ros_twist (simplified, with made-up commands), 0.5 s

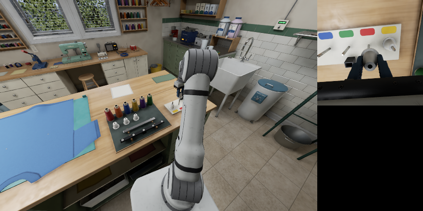R 570 -265 1030, 0 0 -100, -18 98 0, 30. Base. Camera 2 121 1532, 69 -25 -68, -34 -94 0

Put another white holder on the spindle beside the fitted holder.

twist: {linear: {x: -0.001, y: -0.008, z: -0.005}, angular: {x: 0.00, y: 0.00, z: 0.00}}
gripper: {position: 0.027}
cmd_vel: {linear: {x: 0.000, y: 0.000}, angular: {z: 0.000}}
